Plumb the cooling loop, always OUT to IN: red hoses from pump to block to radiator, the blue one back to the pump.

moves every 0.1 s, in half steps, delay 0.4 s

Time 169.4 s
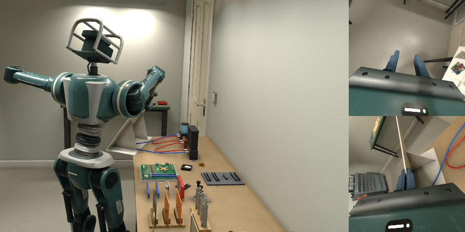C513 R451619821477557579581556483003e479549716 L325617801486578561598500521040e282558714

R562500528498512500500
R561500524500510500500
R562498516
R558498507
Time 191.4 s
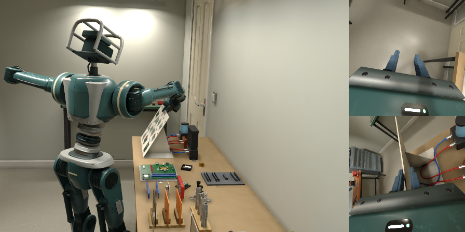C513 R491620813455560566586550512021e505567705 L325617801486578561598500521040e282558714

R530446504
R536430501
R533426496
R532420490
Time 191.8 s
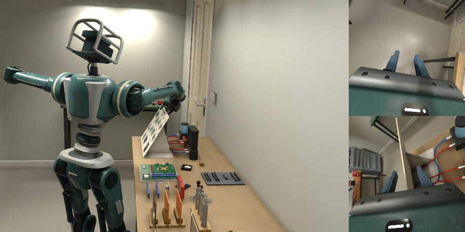C513 R491619813456560566586550512057e505567705 L325617801486578561598500521040e282558714

R529422485
R518452489
R505484497
hold
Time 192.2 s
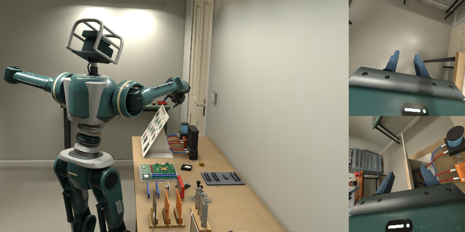C513 R499603813456560566586550512070e505561704 L325617801486578561598500521040e282558714

R500500502
R500500500
hold
hold
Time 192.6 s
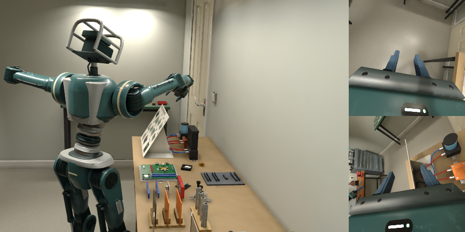C513 R502595811456560566586550512070e506556702 L325617801486578561598500521040e282558714

hold
R500500498
hold
hold
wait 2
